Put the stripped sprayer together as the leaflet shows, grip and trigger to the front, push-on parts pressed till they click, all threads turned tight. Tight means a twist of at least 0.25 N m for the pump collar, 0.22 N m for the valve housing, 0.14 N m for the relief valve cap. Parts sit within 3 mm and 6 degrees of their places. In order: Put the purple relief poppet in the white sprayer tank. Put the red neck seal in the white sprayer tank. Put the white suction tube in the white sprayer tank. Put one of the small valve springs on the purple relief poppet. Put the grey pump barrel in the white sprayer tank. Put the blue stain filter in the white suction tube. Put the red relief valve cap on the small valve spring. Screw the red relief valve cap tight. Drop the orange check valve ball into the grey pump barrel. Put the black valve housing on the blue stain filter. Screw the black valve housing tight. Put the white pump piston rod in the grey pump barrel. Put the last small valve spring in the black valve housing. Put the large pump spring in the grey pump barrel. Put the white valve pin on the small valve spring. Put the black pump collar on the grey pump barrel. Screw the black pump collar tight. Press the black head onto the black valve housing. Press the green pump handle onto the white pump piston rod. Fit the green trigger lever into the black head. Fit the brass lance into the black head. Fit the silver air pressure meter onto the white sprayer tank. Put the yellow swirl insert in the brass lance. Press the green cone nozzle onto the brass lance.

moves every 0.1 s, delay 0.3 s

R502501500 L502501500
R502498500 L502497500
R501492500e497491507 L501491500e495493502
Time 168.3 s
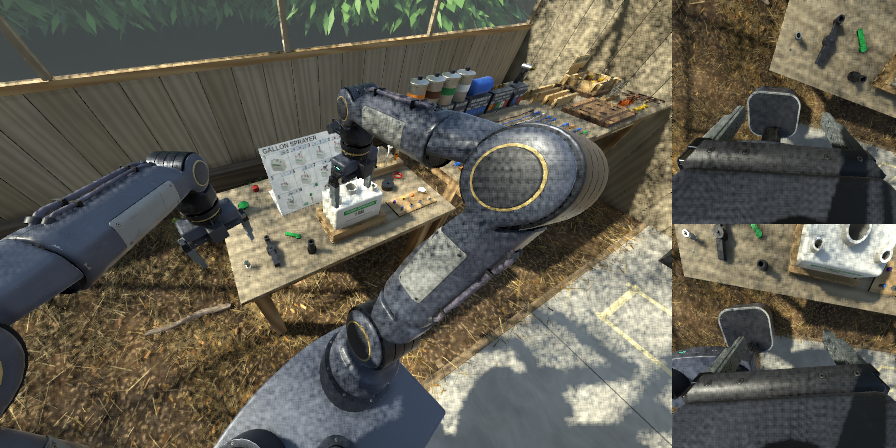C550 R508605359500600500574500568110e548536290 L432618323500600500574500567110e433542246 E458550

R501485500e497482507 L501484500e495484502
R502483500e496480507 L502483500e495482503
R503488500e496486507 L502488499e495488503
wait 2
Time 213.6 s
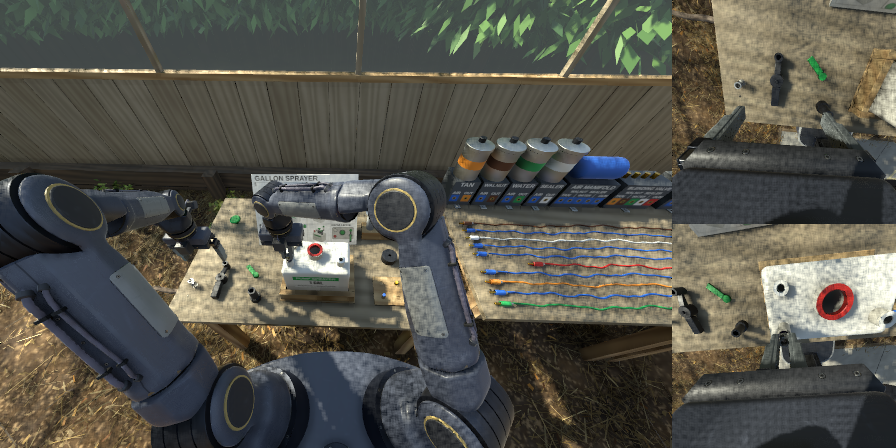C549 R460648341500600499600500497012e523558306 L393655343500600500600500500110e414547286 E500549

hold
hold
R501502499
R501504499500500500512
hold
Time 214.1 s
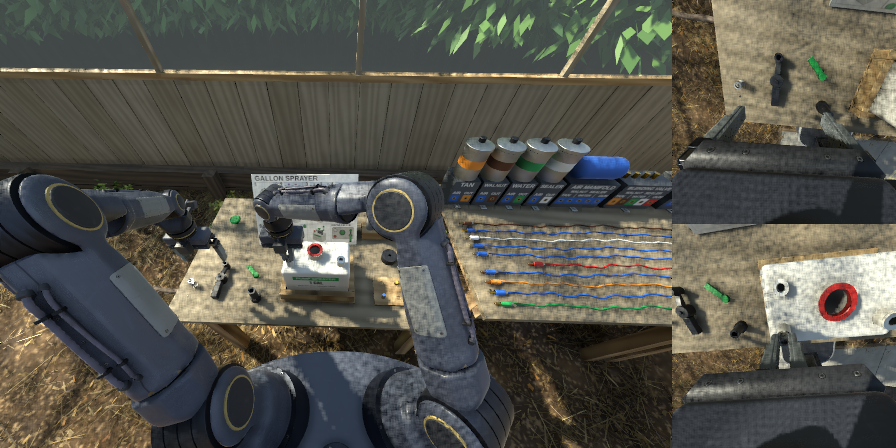C549 R460650341500600499600500497012e523559306 L393655343500600500600500500110e414547285 E500549

hold
hold
hold
hold
hold
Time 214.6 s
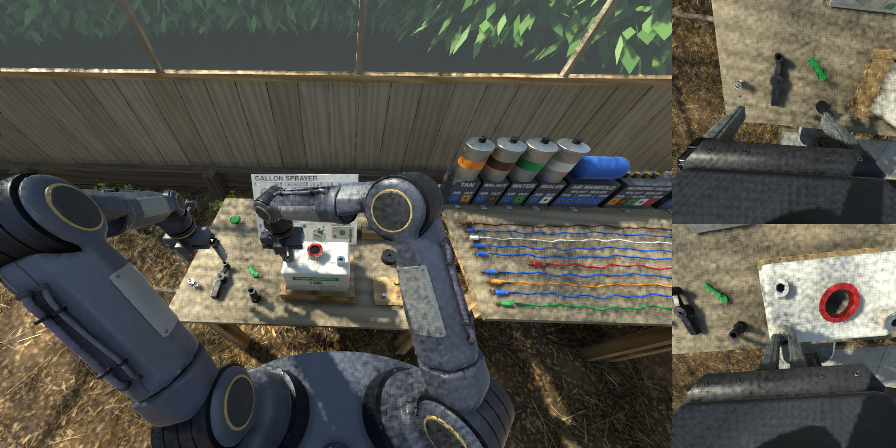C549 R460651341500600499600500497018e522559306 L393655343500600500600500500110e414547285 E500549

hold
R509485506501498500540
R519473514502495500540
R531478524503491500535
R539492532503488500500
R542502535503488500500
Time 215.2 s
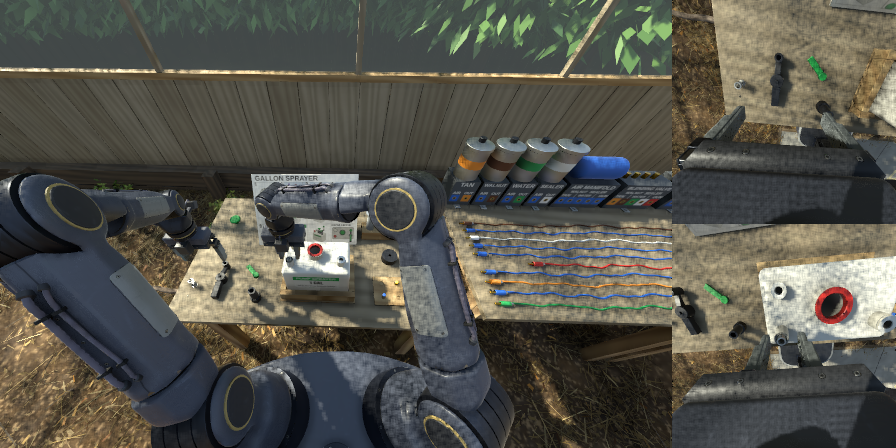C549 R462647343500600500600500499046e523559306 L393655343500600500600500500110e415547285 E500549

R543505536503488501500
R543507535504487501500
R542508535504487501500
R543509535504487501500
R542510534503488502500
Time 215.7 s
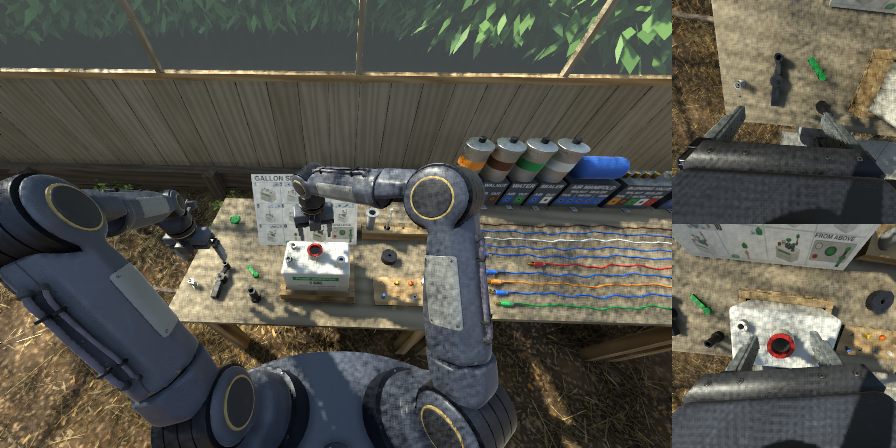C549 R482645360499600505598500520074e537557309 L393655343500600500600500500110e414547285 E500549

R542510535503488502500
R543511535503487501500
R541511534504487502500e526521514
R541511534504488502500
R542510534504488502500
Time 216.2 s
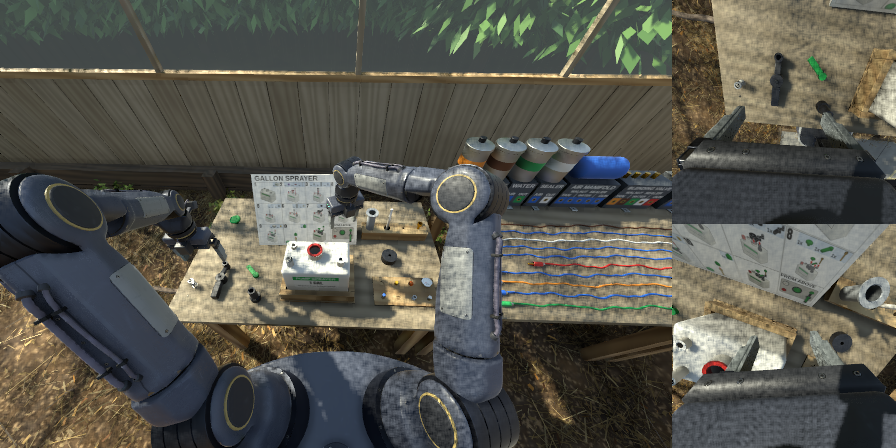C549 R504651379494599510590501543074e551563314 L393655343500600500600500500110e414547285 E500549

R540510533503487502500
R539510532503488501500
R534510527503490501500
R522506518502493501500
R508502506
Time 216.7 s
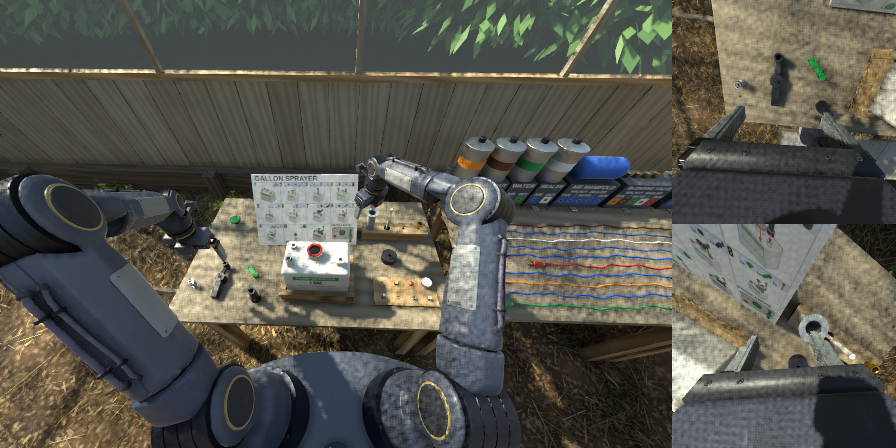C549 R526657398488598513578501562074e563575321 L393655343500600500600500500110e414547285 E500549

R501500500
hold
hold
hold
hold
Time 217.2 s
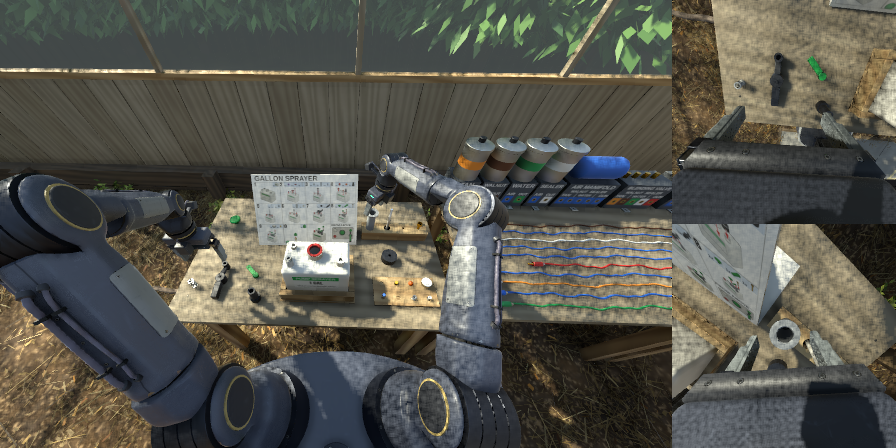C549 R533659404486598514573501569074e566582324 L393655343500600500600500500110e414547285 E500549

R500508500501500500500
R500518501
R500519501501500500500
R500513500
R500505499
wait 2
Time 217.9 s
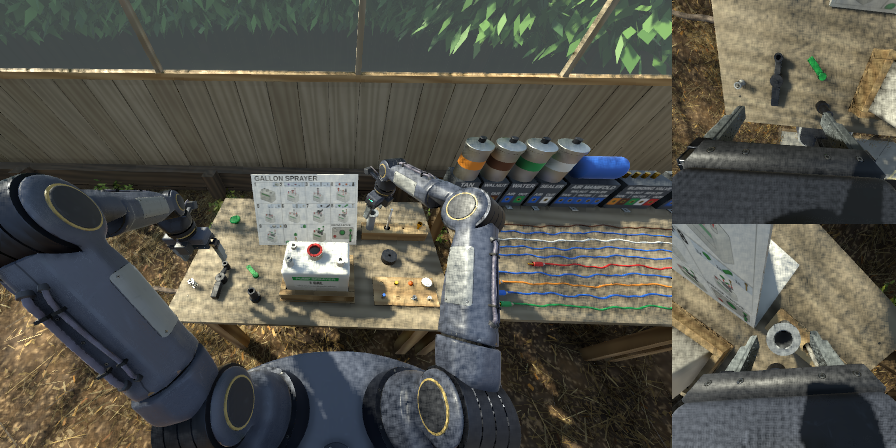C549 R533665405486598515573500569074e566585325 L393655343500600500600500500110e414547285 E500549

R501499499500500500473
hold
hold
hold
hold
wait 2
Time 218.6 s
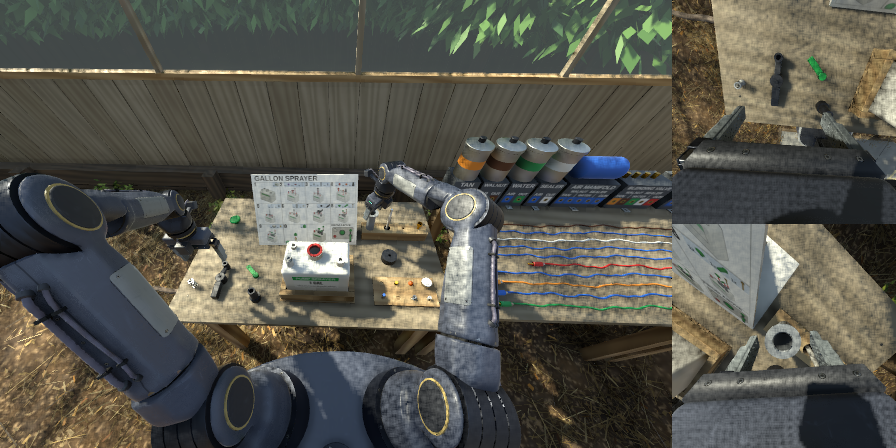C549 R533667405486598516573500569069e566585325 L393655343500600500600500500110e414547285 E500549

hold
R500499499500500500495
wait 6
R500482498
R500465498
R498455497500501500500
R495456494500503500500
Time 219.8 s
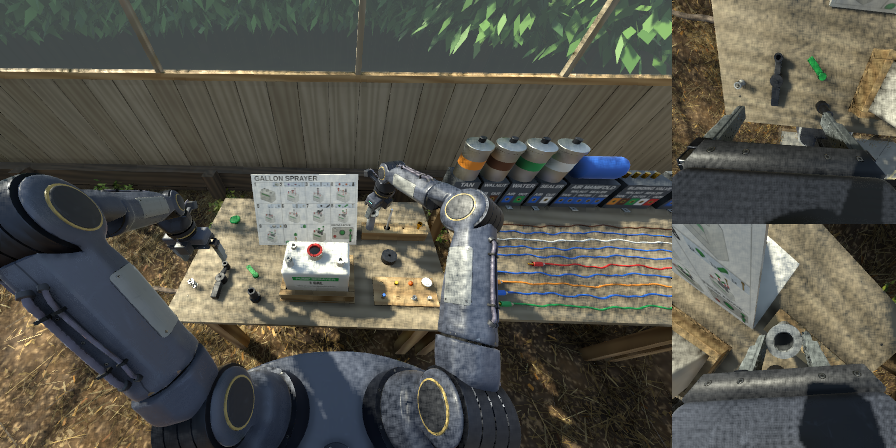C549 R533667405486598516573500569050e566585325 L393655343500600500600500500110e414547285 E500549

R489453490500505500500
R484452484500506500500
R477458478500509500500e494473484
R471464473500512500500e492473483
R466471470500514500500
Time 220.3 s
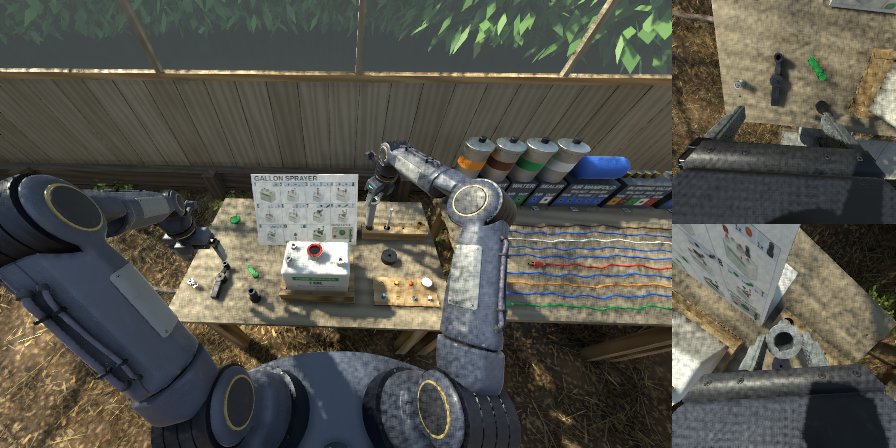C549 R531646403487598516575499566050e564575320 L393655343500600500600500500110e414547285 E500549

R464477468500515500500
R464480467500516501500
R463480466500516501500
R463479466500516500500
R463479466500516500500
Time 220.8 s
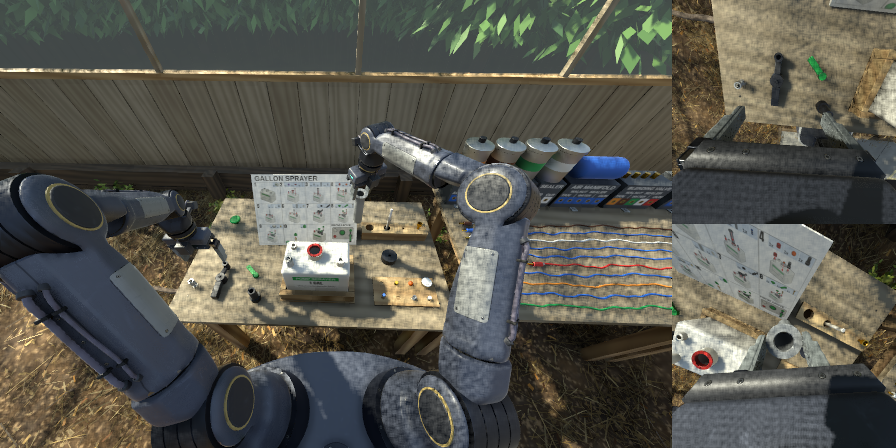C549 R515628389491598519588499547050e559560310 L393655343500600500600500500110e414547285 E500549

R464480467499516500500
R464482467499516501500
R467489469500514500500
R471496472500512500500
R476503477500510500500
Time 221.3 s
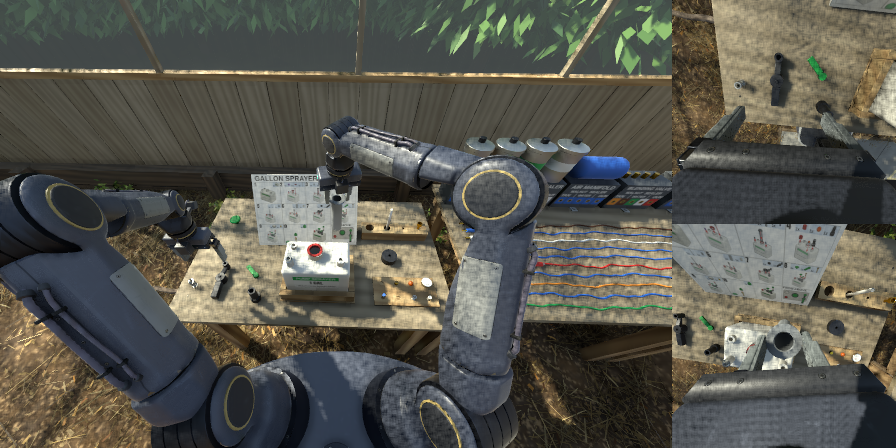C549 R495618372496598521598499520050e549550301 L393655343500600500600500500110e414547286 E500549

R482506483500508501500
R490505490500505501500
R496502495
hold
hold
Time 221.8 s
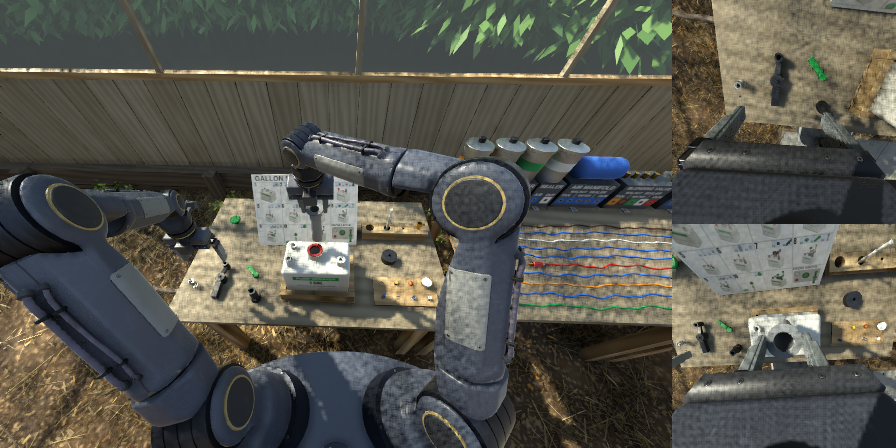C549 R481616359501598521600500498050e540547297 L393655343500600500600500500110e414547286 E500549

hold
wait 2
R502501492500500499500
R502503485
R501503482
R501502483
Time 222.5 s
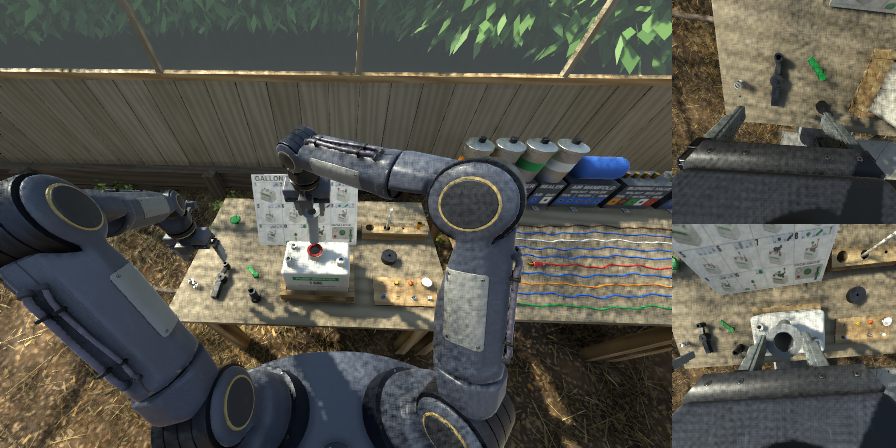C549 R479617358501598521600500497050e539547297 L393655343500600500600500500110e414547286 E500549

R501502489
R501503496
R501504499
R502504499e501503505
R502504499
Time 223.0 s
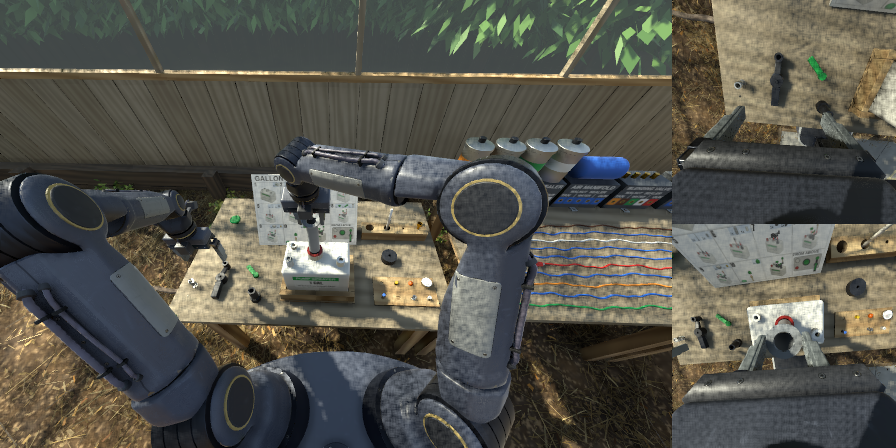C549 R479619351501598521600499497050e540545293 L393655343500600500600500500110e414547286 E500549

R501504499500500500500
R500503499
hold
hold
hold
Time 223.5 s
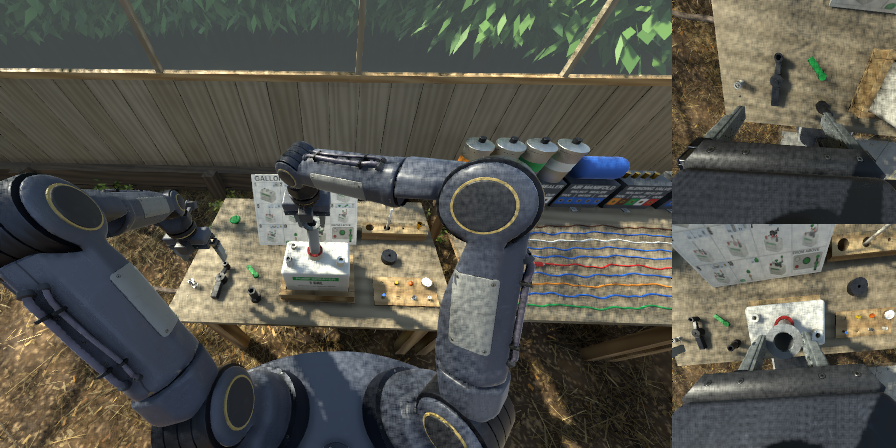C549 R480622351502598521600499497050e541545295 L393655343500600500600500500110e414547286 E500549

R502512499
R502526499
R502533499
R501532499
R501531499
R501532499
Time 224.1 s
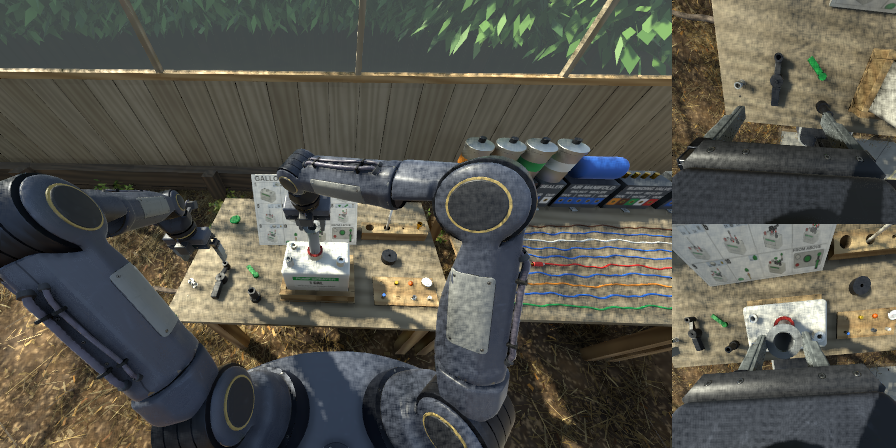C549 R480627351502598521600499497050e540546296 L393655343500600500600500500110e414547286 E500549

R501532499
R501530499
R501523499
R501514499
R501506499
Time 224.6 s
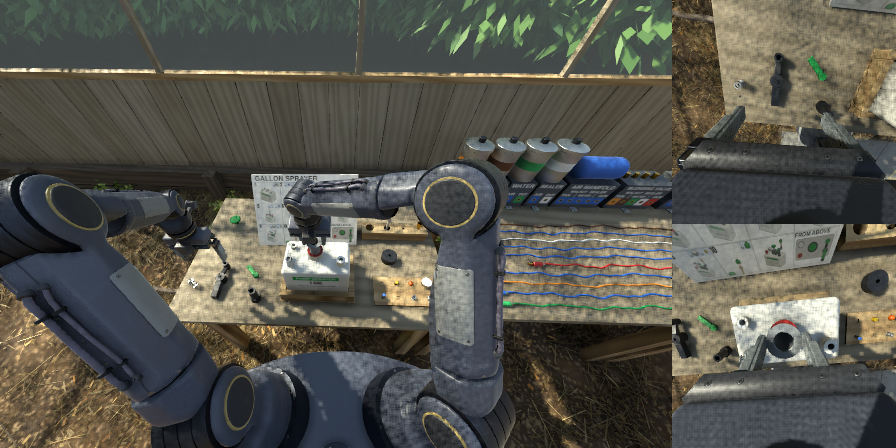C549 R480645351502598521600499497050e536550300 L393655343500600500600500500110e414547286 E500549

hold
hold
hold
R501499499500500500511
hold
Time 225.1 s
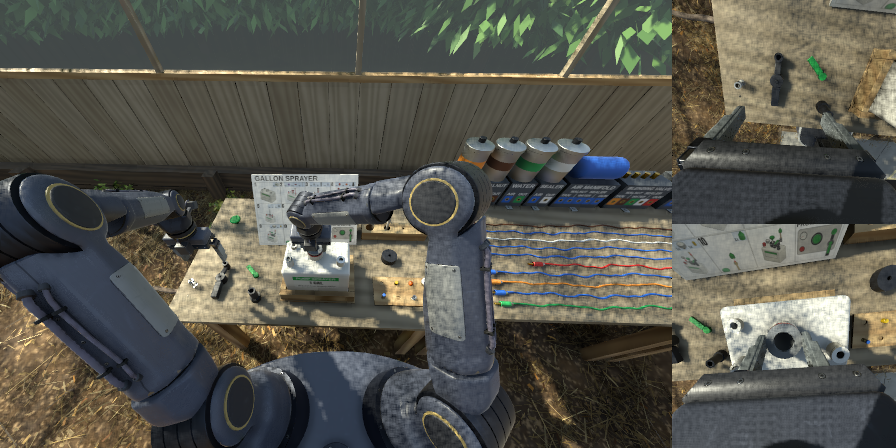C549 R480652351502598521600499497050e534552303 L393655343500600500600500500110e414547286 E500549

hold
hold
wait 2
R515488494499500500473
R530479488497500500500
R543480484496500501500
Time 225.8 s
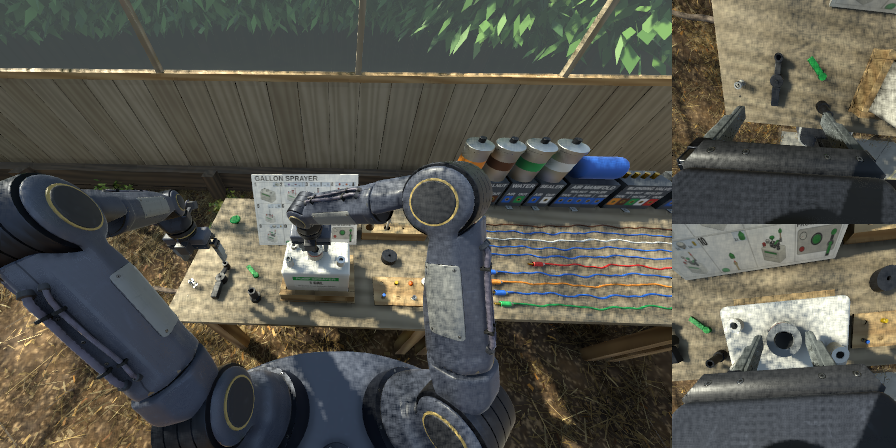C549 R480652351502598521600499497061e534552303 L393655343500600500600500500110e414547286 E500549

R549489482495500500500
R553496481494500500500e541491484
R553502481495500500500e538494485
R552509481495500500500
R550515482495500500500
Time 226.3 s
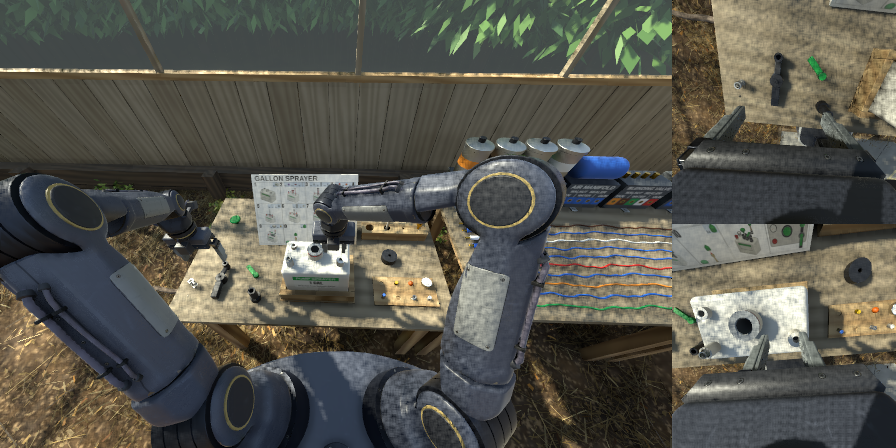C549 R498645344501599515600499497036e548546296 L393655343500600500600500500110e414547286 E500549

R542528485495500500500
R535540487496500500500
R528546489497500500500
R526547490498500500500
R526549490497500500500
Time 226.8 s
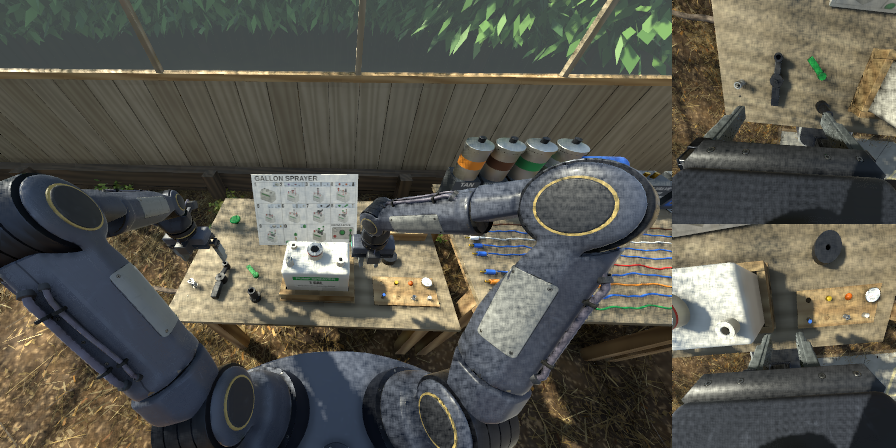C549 R523655336501600506600500497034e564544290 L393655344500600500600500500110e414547286 E500549

R524546491
R521540493498500500500
R516531494
R509518497
R504507497
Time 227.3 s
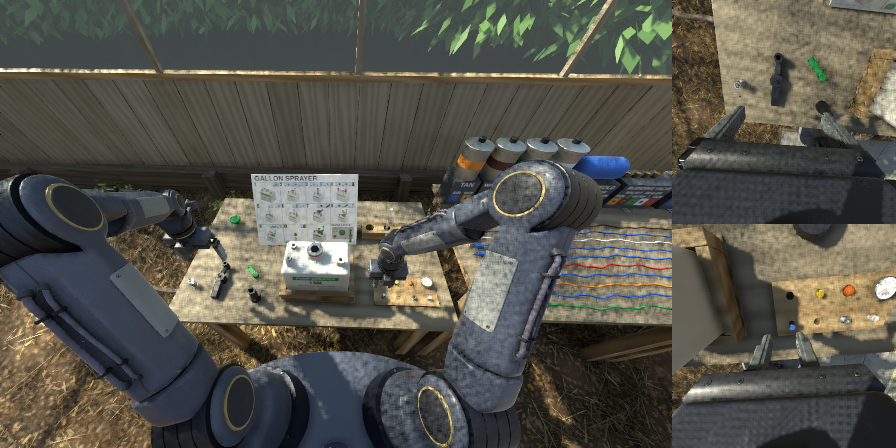C549 R536680331500600501600500497034e565552302 L393655343500600500600500500110e414547286 E500549

hold
hold
hold
hold
hold
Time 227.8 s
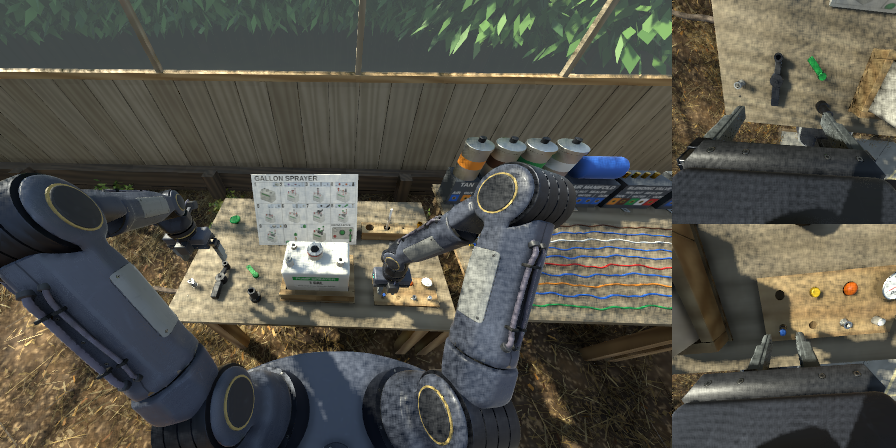C549 R540686330500600500600500497034e564557307 L393655343500600500600500500110e414547285 E500549

R500511500
R499522501
R499522500
R500515499
R500507499
hold
R501500499
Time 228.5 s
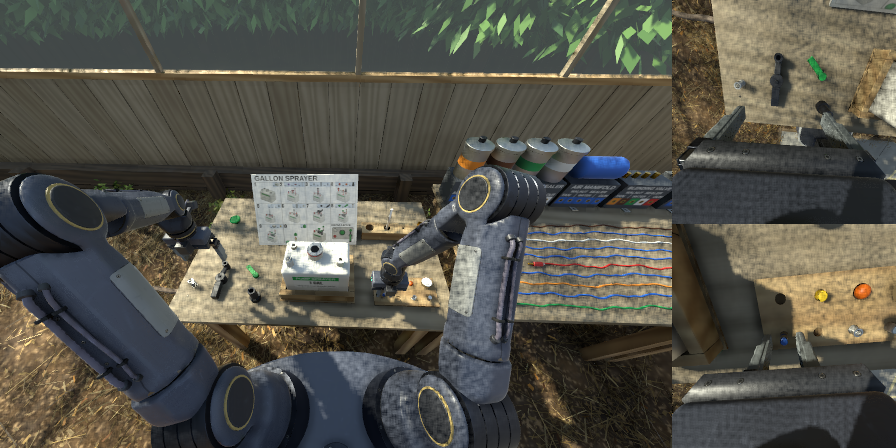C549 R539694330500600500600500497034e561562312 L393655343500600500600500500110e414547285 E500549

R501500499500501500474
hold
hold
hold
hold
hold
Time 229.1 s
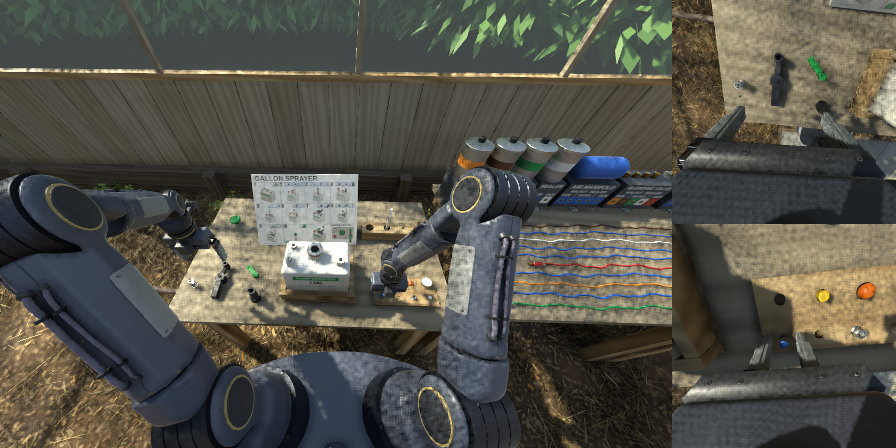C549 R539695330500600500600500496032e559563313 L393655343500600500600500500110e414547285 E500549

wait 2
R498488500
R493476502
R485464506e513482481
R477457508
R473452510
